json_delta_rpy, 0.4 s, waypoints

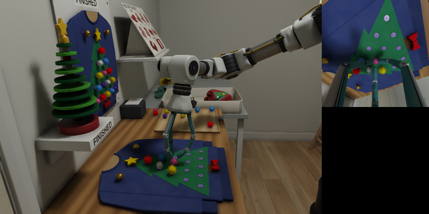R 557 35 875, 13 22 -97, -50 86 13, 17, tips 0 -13 198, 14 7 199, -14 7 198. Base. Camera 466 717 1281, 17 -93 -32, -98 -16 -6

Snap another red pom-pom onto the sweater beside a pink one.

{"arm": {"position": {"x": -53.4, "y": -138.5, "z": 23.3}, "rotation": {"roll": 0.0, "pitch": 0.0, "yaw": 0.5}, "grip": 0.22, "thumb": {"thumb_x": 0.0, "thumb_y": -12.2, "thumb_z": 1.0}, "index": {"index_x": 8.2, "index_y": 5.4, "index_z": 0.3}, "middle": {"middle_x": -8.6, "middle_y": 6.1, "middle_z": 0.9}}, "base": {"forward": -0.1, "left": -0.2, "turn_left": 0.0}}
